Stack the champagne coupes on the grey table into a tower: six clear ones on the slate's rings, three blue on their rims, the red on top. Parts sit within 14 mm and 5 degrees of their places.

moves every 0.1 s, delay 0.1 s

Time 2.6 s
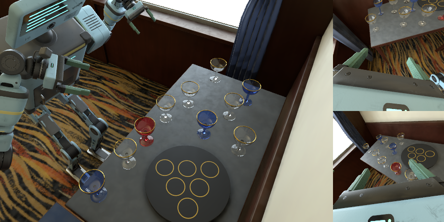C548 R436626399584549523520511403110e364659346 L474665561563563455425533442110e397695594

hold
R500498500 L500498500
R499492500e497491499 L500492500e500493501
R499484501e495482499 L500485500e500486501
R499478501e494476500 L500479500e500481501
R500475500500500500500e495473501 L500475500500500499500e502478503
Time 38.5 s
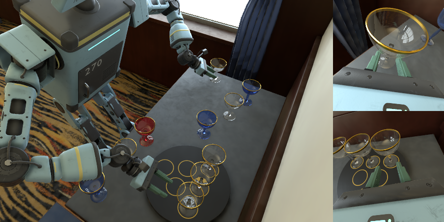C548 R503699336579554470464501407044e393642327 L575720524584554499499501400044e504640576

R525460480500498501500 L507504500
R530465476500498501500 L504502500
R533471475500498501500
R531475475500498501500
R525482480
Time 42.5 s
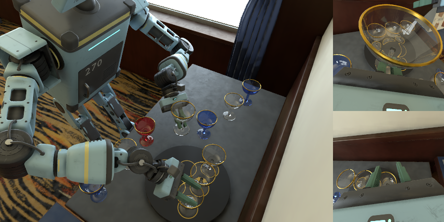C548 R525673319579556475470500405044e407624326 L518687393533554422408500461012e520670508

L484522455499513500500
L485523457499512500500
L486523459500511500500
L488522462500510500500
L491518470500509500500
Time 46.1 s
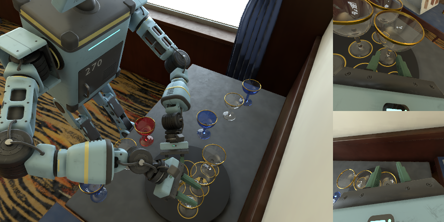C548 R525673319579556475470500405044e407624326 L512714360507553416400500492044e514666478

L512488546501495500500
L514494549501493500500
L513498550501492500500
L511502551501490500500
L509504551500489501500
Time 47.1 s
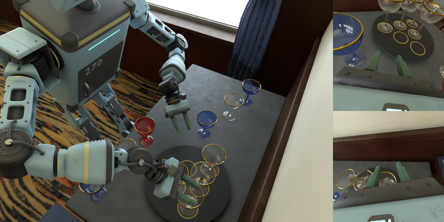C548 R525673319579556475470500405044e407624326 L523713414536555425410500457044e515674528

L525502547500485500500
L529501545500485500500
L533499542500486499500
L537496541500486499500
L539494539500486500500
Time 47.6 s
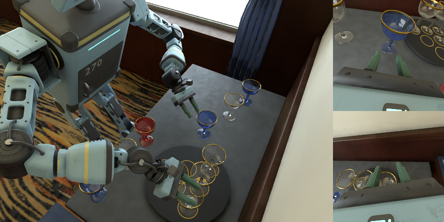C548 R525673319579556475470500405044e407624326 L539713439555555437425500434044e510670548

L540494536499487500500
L540494534500487499500
L539493531500488499500
L534493525500490500500
L525494519500493500500
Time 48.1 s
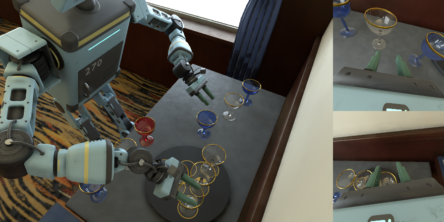C548 R525673319579556475470500405044e407624326 L560709458569554452442500418044e510662558

L515496512500496500500
L506498504500498500500
hold
hold
hold
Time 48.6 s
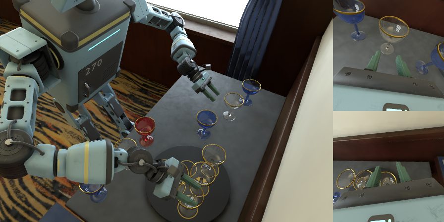C548 R525673319579556475470500405044e407624326 L565707462571554455447500415044e511659559

hold
L506505496
L513510491
L520515486
L524518483
L525520483
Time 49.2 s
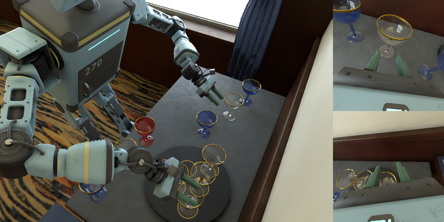C548 R525673319579556475470500405044e407624326 L572712458571554455447500415044e512662555

L525518484
L521515487
L517513489
L513510491
L510508493500500500464
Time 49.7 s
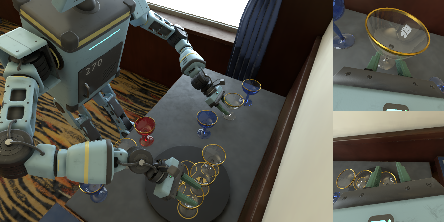C548 R525673319579556475470500405044e407624326 L584721450571554455447500415044e515668542

L506504496
L503502499
hold
hold
hold
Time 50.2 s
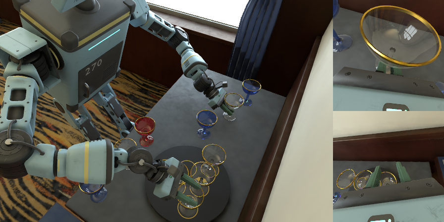C548 R525673319579556475470500405044e407624326 L586723449572554456447501415012e515669539

hold
L498490498499501500500
L496478497
L494464495500502500500
L490457492500505500500
L486453488500506500500
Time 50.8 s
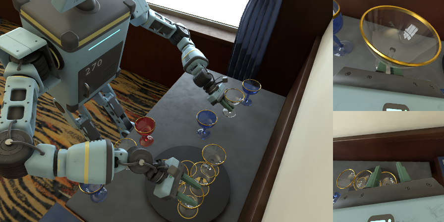C548 R525673319579556475470500405044e407624326 L584712447570554453445500417012e517666541

L483453486500506500500
L480454484500507500500
L477456482500508500500
L474460479500508500500
L471464476500508500500
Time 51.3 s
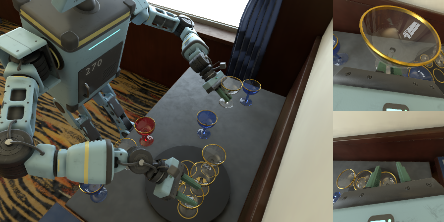C548 R525673319579556475470500405044e407624326 L573687438564554445434500425012e523655544

L467470472500509500500
L464476469500509500500
L462484467499510500500
L461491465499510500500
L460498464500510500500
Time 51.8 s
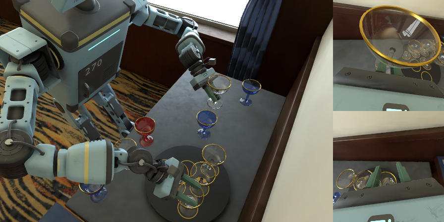C548 R525673319579556475470500405044e407624326 L554675422553554434423499437012e527654535

L461503463500510499500
L464511463500510499500
L467519464500509500500
L470525465499509500500
L472528466499509500500
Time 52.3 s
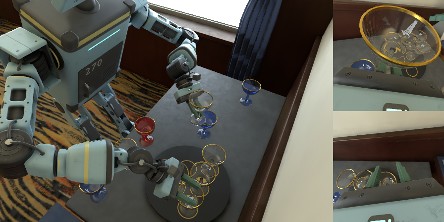C548 R525673319579556475470500405044e407624326 L535680402541554426413500452012e527660518

L475532467500509500500
L478535469500509500500e487517477
L482535472500508500500
L485533475500507500500
L488527480499506501500
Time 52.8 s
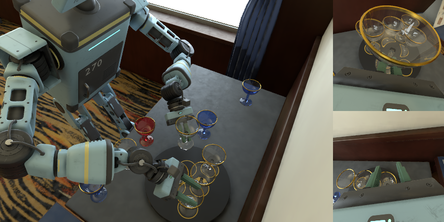C548 R525673319579556475470500405044e407624325 L523697386530554421406500465012e521669505

L492520487499504500500
L497509494500502500500
hold
hold
L500500500
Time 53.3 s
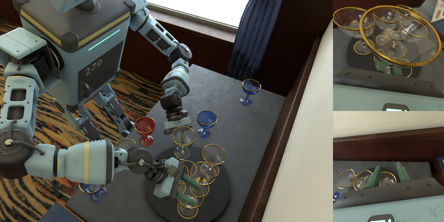C548 R525673319579556475470500405044e407624326 L520706380524554419404500471012e518671500

L501501499
L504506492
L508511485
L510517480
L510521480
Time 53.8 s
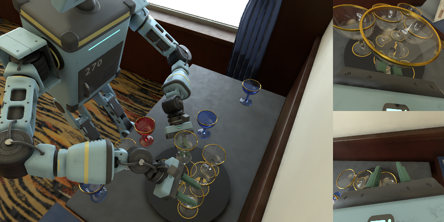C548 R525673319579556475470500405044e407624326 L522709375524554419404500471012e517671496

L507520485
L505516491
L502512495
L501509498
L500505499
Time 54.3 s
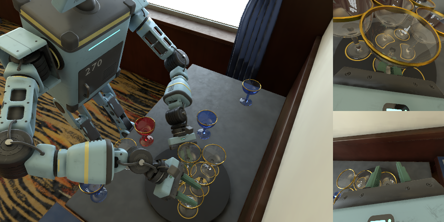C548 R525673319579556475470500405044e407624326 L525719369524554419404500471012e513672488

hold
hold
L500500500500500500532
hold
hold
hold
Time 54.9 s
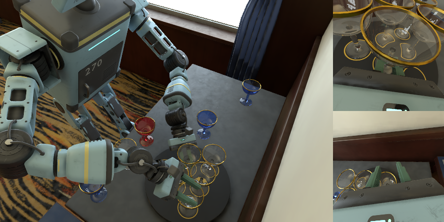C548 R525673319579556475470500405044e407624326 L525719369524554419404500471027e513673488

hold
hold
L500500502
L498495508
L496490516
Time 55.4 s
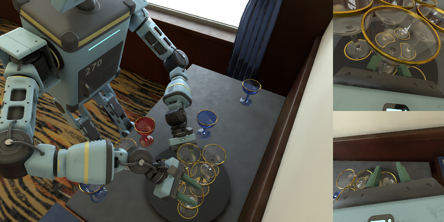C548 R525673319579556475470500405044e407624325 L525719370524554419404500471044e513673488

L493485524
L491483530
L491483535500501500500e507501536
L491484538
L491480539500501500500
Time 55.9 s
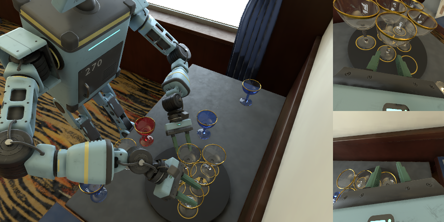C548 R525673319579556475470500405044e407624325 L521711385524554419404500472044e517673503

L491475538
L491468534
L491463529
L491461524
L492464520500499500500
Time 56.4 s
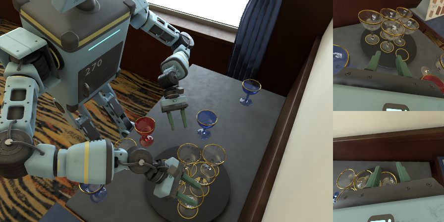C548 R525673319579556475470500405044e407624325 L516694403523553419404500472044e522668521

L494471515
L495481510
L498491505
hold
L500499500
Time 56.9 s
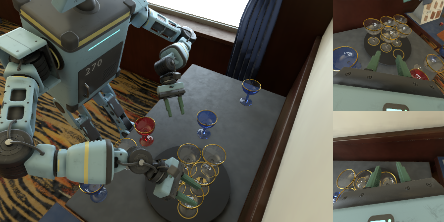C548 R525673319579556475470500405044e407624325 L513683410524553419404500471044e525662526

hold
L500500499
R500500498 L500500497 B499501500
R500500494 L500500495 B497504500
R500500492 L500500492 B495507500
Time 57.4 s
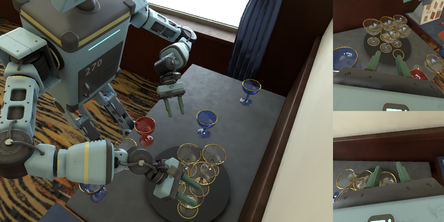C548 R525673319579556475470500405044e407624326 L513683409524553419404500472044e525662526

R500500491 L500500490 B494509500
R500500488 L500500489 B493510500
R500500486 L500500486 B493511500
R499500485 L500500486 B493511500
R500500487 L500500487 B493511500
